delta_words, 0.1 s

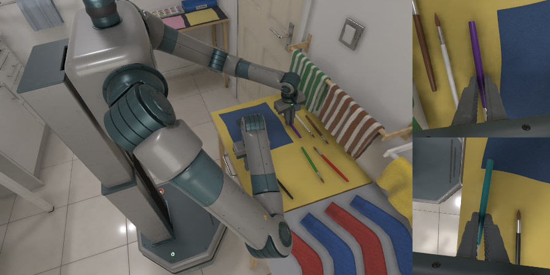R 102 829 509, 0 100 0, 96 0 27, 10. L 334 864 778, 19 98 6, -94 20 -29, 12. Base. Camera 1641, -7 77 63, 100 9 0

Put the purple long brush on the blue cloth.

R left 1 up 12 away 61 ccw 1 close 2 L right 0 tipaway 0 close 2 B500500500
